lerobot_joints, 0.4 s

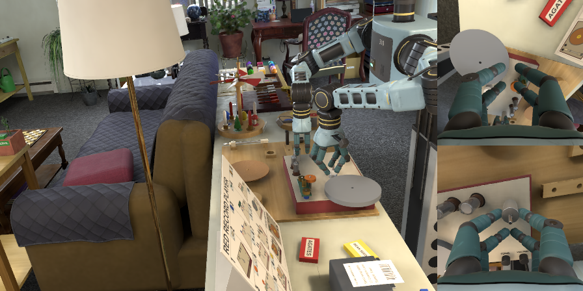R joints 63 21 -87 104 -116 89 1, 374 -7 103, 0 0 -100, -14 -99 0, 22, tips 18 -19 131, 19 19 131, -19 8 127, -19 -8 128. L joints 110 80 -124 134 -97 77 69, 341 276 179, -1 -2 -100, 96 27 -1, 14, tips 18 15 131, 19 -15 131, -19 -15 131, -19 14 131. Torso joints 753. Base. Camera 589 1355 772, 6 -91 -42, -100 -2 -10
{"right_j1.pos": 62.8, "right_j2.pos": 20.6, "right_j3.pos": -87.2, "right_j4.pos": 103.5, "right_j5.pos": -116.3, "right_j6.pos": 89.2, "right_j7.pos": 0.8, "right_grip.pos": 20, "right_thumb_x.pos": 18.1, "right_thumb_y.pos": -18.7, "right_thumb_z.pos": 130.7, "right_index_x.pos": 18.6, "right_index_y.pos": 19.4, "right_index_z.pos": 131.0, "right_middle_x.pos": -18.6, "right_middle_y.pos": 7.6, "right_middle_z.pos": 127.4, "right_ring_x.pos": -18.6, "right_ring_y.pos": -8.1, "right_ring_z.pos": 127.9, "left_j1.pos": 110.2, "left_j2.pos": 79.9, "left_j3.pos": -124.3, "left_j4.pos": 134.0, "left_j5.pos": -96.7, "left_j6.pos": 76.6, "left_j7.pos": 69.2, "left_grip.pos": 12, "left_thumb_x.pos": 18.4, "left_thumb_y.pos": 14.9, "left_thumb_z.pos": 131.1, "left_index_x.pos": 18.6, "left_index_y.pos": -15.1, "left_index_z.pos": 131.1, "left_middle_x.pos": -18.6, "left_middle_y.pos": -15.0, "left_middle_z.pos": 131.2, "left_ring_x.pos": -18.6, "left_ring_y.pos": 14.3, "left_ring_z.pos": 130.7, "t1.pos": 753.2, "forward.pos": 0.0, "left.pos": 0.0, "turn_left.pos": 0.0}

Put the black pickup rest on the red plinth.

{"right_j1.pos": 65.6, "right_j2.pos": 22.0, "right_j3.pos": -89.6, "right_j4.pos": 104.7, "right_j5.pos": -114.1, "right_j6.pos": 87.4, "right_j7.pos": -21.3, "right_grip.pos": 27, "right_thumb_x.pos": 18.1, "right_thumb_y.pos": -23.2, "right_thumb_z.pos": 130.9, "right_index_x.pos": 18.6, "right_index_y.pos": 24.2, "right_index_z.pos": 131.3, "right_middle_x.pos": -18.6, "right_middle_y.pos": 12.3, "right_middle_z.pos": 127.5, "right_ring_x.pos": -18.6, "right_ring_y.pos": -13.0, "right_ring_z.pos": 128.1, "left_j1.pos": 110.2, "left_j2.pos": 79.9, "left_j3.pos": -124.3, "left_j4.pos": 134.0, "left_j5.pos": -96.7, "left_j6.pos": 76.6, "left_j7.pos": 69.2, "left_grip.pos": 12, "left_thumb_x.pos": 18.4, "left_thumb_y.pos": 15.2, "left_thumb_z.pos": 131.2, "left_index_x.pos": 18.6, "left_index_y.pos": -14.5, "left_index_z.pos": 130.4, "left_middle_x.pos": -18.6, "left_middle_y.pos": -14.1, "left_middle_z.pos": 130.6, "left_ring_x.pos": -18.6, "left_ring_y.pos": 14.3, "left_ring_z.pos": 130.7, "t1.pos": 753.2, "forward.pos": 0.0, "left.pos": 0.0, "turn_left.pos": 0.0}
